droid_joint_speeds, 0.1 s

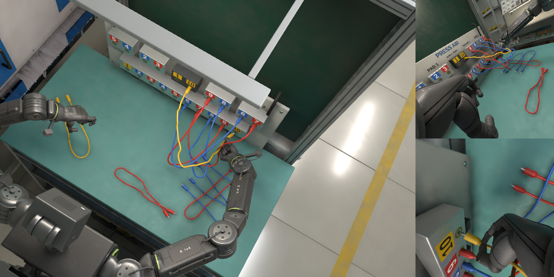R joints 91 43 -115 60 -24 38 -75, 703 -233 127, 60 80 -3, 0 -4 -100, 0, tips 15 31 91, 16 44 92, 6 38 53, -9 36 47, -18 35 43. L joints 56 76 -35 130 98 -65 17, 413 196 261, -2 -25 -97, -78 61 -14, 24, tips 13 -14 91, 13 -65 91, 5 -37 62, -8 -34 56, -18 -32 50. Torso joints 655. Base. Camera 16 -312 1710, 38 8 -92, 49 -86 13

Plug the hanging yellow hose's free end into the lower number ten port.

[-0.04, -0.06, 0.03, -0.13, 0.02, 0.06, -0.03, 1.00, 0.000, 0.000, 0.000, 0.000, 0.000, 0.000, 0.000, 0.000, 0.000, 0.000, 0.000, 0.000, 0.000, 0.000, 0.000, 0.00, 0.00, 0.00, 0.00, 0.00, 0.00, 0.00, 0.70, 0.000, 0.000, 0.000, 0.000, 0.000, 0.000, 0.000, 0.000, 0.000, 0.000, 0.000, 0.000, 0.000, 0.000, 0.000, 0.000, 0.000, 0.000, 0.00]
